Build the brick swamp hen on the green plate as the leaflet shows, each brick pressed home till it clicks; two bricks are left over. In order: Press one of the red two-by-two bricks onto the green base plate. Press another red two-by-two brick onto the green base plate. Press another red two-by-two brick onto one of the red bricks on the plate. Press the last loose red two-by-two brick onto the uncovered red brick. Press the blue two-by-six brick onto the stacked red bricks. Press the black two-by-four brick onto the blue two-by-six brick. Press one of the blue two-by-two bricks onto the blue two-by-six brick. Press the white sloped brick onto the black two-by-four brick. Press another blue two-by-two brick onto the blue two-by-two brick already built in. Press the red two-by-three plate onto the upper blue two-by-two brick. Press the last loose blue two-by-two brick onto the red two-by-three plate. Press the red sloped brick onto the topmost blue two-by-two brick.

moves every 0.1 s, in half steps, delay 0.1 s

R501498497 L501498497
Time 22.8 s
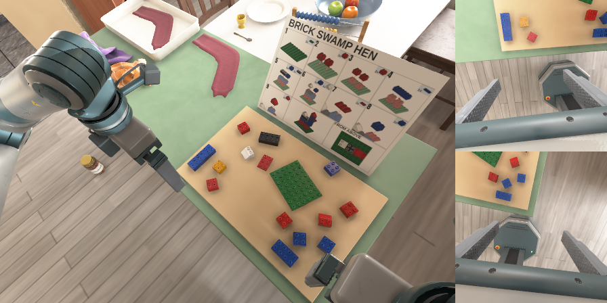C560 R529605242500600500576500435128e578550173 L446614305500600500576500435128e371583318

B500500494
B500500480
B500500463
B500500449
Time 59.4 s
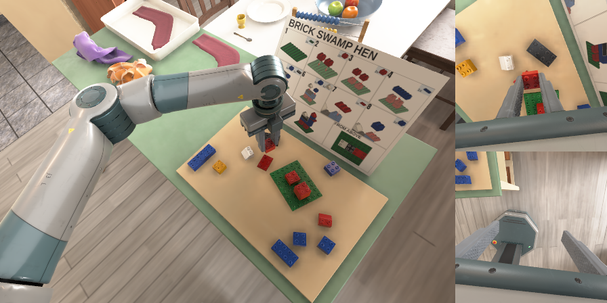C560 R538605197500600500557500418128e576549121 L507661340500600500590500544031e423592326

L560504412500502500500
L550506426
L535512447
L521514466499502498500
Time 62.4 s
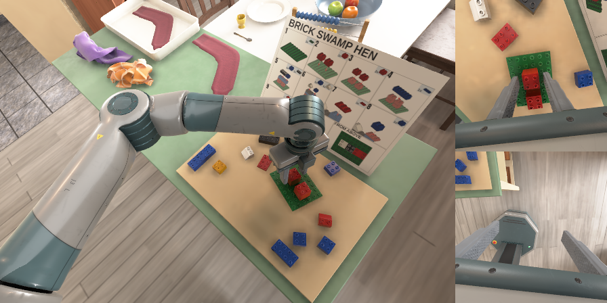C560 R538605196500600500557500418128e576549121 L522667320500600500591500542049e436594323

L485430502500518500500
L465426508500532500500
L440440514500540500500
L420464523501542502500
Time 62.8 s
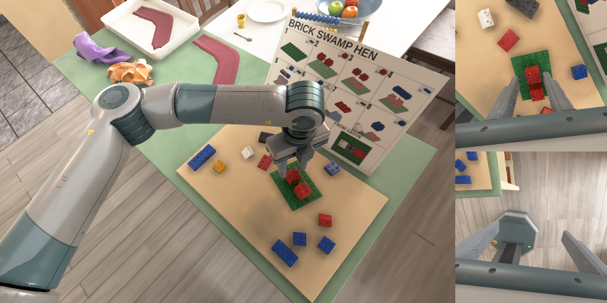C560 R539605196500600500557500418128e576549121 L519657320500600500594500533049e434590324

L407490526501542502500
L404506528500544500500
L401516527498544501500
L403516526498544501500
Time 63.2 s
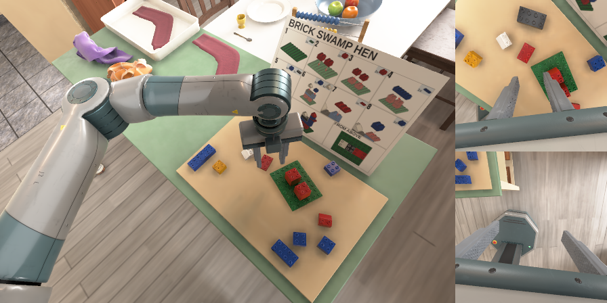C560 R538605196500600500557500418128e576549121 L504653325500600501600500507049e418588327

L403518526500542500500
L404516528500542500500
L404516528501544502500e411498495
L403516526501544502500e416496491
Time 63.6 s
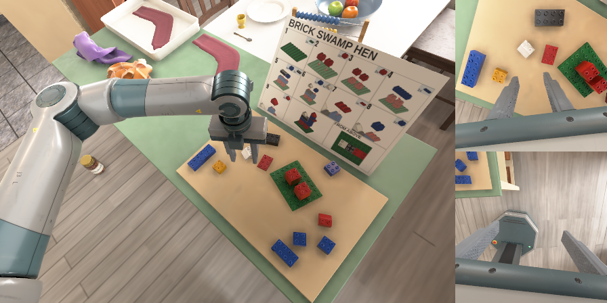C560 R538605197500600500557500418128e576549121 L486657330501600500598499479049e401589327

L403518526501544502500e414496488
L403518526498542501500
L406518527498542501500
L411518523500540500500
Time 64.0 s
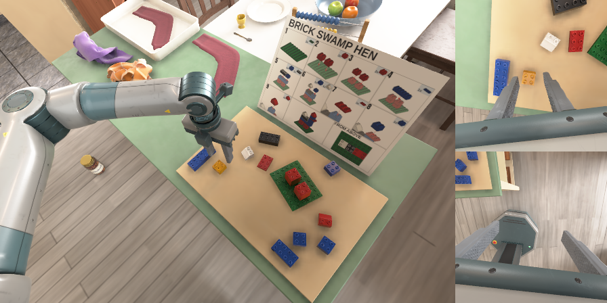C560 R538605197500600500557500418128e576549121 L469660336500600500588500453049e384589325

L421520522501538502500
L439520515501530502500
L460520509500522500500
L479516504500512500500
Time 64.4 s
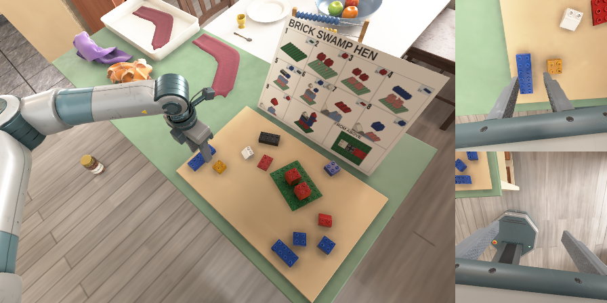C560 R538604197500600500557500418128e576549121 L454664340500600500575500434049e371589322

hold
hold
L499498498
hold
hold
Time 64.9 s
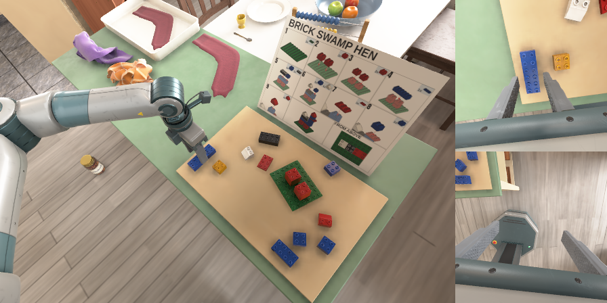C560 R538605197500600500557500418128e576549121 L451667341500600500571500430049e369589321

L498506497
L500516496
L500524496
L501526497
L499522498
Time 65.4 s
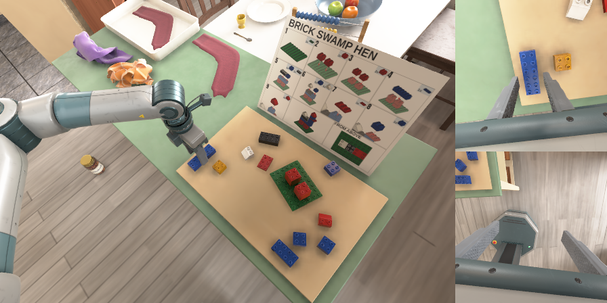C560 R538605197500600500557500418128e576549121 L451670341500600500571500430049e369590321

L499516498
L499508498
hold
hold
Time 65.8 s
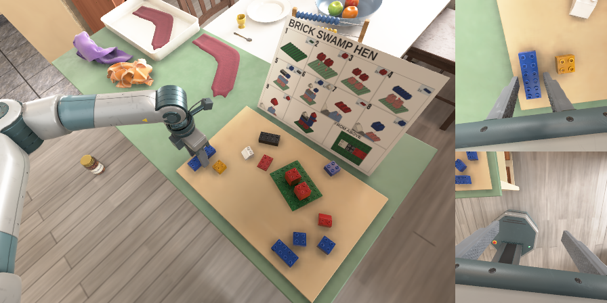C560 R538605197500600500557500418128e576549121 L451673341500600500571500430049e370590321

L501498497500500500460
L501496497500500500460
L501496497500500500460
L499496498502500499490
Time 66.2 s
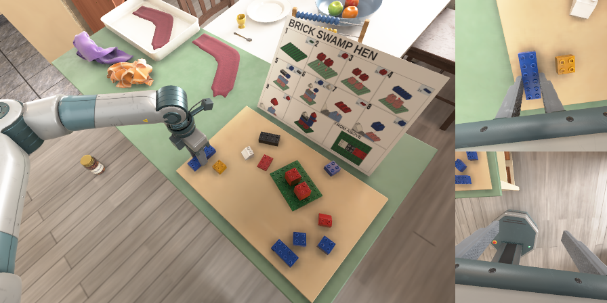C560 R538605197500600500557500418128e576549121 L451674341500600500571500430031e370591321

L498498497502500499490
L498498497500500500490
hold
hold
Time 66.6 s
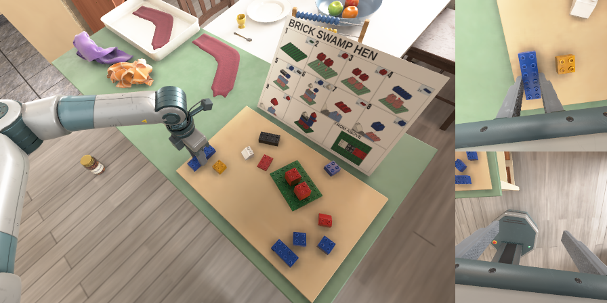C560 R538605197500600500557500418128e576549121 L451674341500600500571500430031e370590321

hold
hold
L501480497
L504462495
